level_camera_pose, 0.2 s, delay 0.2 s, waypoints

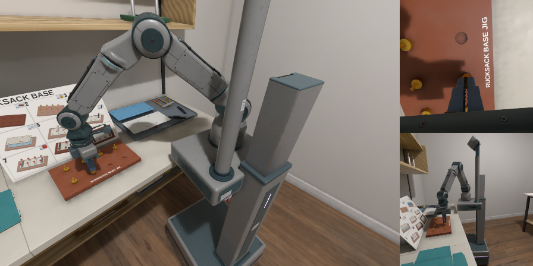R -375 539 507, 0 100 -1, 72 -1 -69, 3. Base. Camera 593, 5 56 83, 100 -8 0
R406635377500600499572499431003 B500500500

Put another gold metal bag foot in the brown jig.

R406637377500600500573500431000
